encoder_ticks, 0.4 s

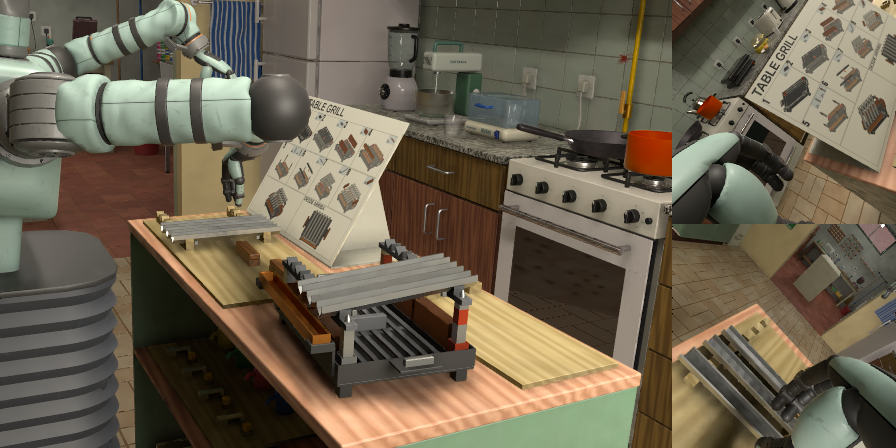R joints 92 52 -79 112 -95 53 153, 415 -1 987, 2 0 -100, 3 100 0, 25, tips 12 20 104, 18 58 105, 3 58 105. L joints 51 85 -18 99 120 -90 28, 509 371 1117, 0 -1 -100, -90 44 0, 40, tips 13 -13 104, 18 -65 105, 3 -66 105. Torso joints 249. Base. Camera -73 -1350 1340, 44 86 -27, 89 -45 4
3089,2637,1144,3322,969,2648,3789,25,12,20,104,18,58,105,3,58,105,2623,3011,1847,3172,3416,1020,2366,40,13,-13,104,18,-65,105,3,-66,105,249,0,0,2048

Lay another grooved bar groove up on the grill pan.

3117,2447,1126,3197,921,2632,3864,25,13,21,104,18,57,105,3,58,105,2624,3012,1848,3173,3417,1019,2367,40,13,-13,104,18,-65,105,3,-66,105,248,0,0,2048
